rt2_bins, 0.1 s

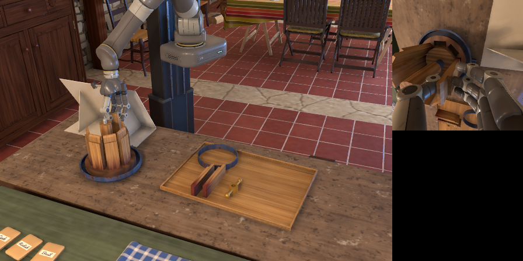R 77 -474 182, 15 -14 -98, -34 92 -19, 11, tips 0 -39 177, 30 4 174, 0 -5 166, -30 4 174. Base. Camera 1410 -1296 957, -62 61 -49, 71 71 -2

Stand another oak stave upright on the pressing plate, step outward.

0 128 128 126 128 128 128 255 128 128 128 128 128 128 128 128 128 128 128 128 128 128 128
